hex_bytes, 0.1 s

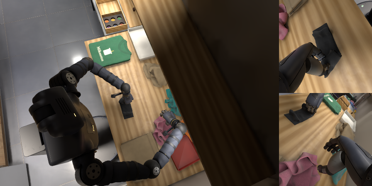R 276 1223 201, 0 100 0, -46 0 89, 55, tips 15 12 124, 21 81 125, 4 82 125, -12 82 122, -28 84 109. L -31 1317 388, -21 89 40, -43 -45 78, 4, tips 16 -41 123, 16 -62 125, 3 -58 125, -13 -55 122, -28 -56 109. Base. Camera 2136, 7 95 32, 100 -7 0

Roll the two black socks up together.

8008008008008008006CE80080080080080080080080080080080080080080080080B7C57F776E7B6888FFF800800800800800800800800800800800800800800800800800800
